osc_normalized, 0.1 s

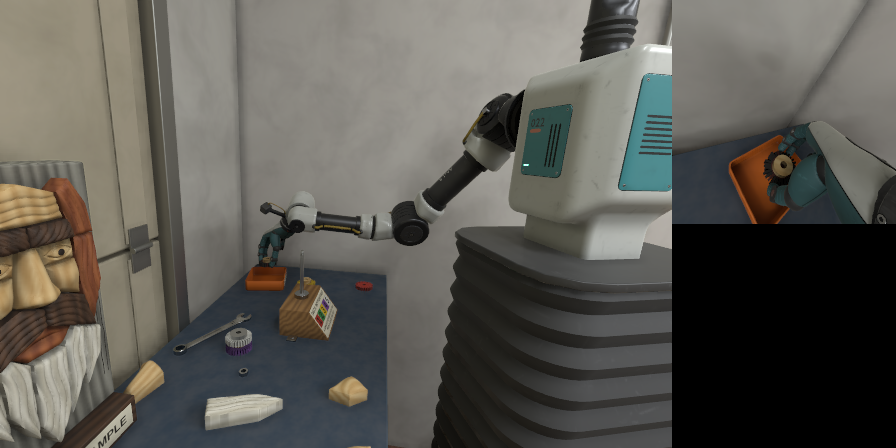R 537 -526 920, 22 12 -97, 44 -90 -1, 49, tips 15 15 124, 23 78 126, 6 79 125, -10 42 56, -22 41 51. Base. Camera 494 480 1275, -17 -96 -23, -99 16 4

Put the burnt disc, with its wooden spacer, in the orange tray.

[0.002, -0.009, -0.029, -0.004, 0.002, -0.018, 0.30, 0.000, 0.000, 0.000, 0.000, 0.000, 0.000, 0.000, 0.000, 0.000, 0.000, 0.000, 0.000, 0.000, 0.000, 0.000, 0.000, 0.000, 0.000]
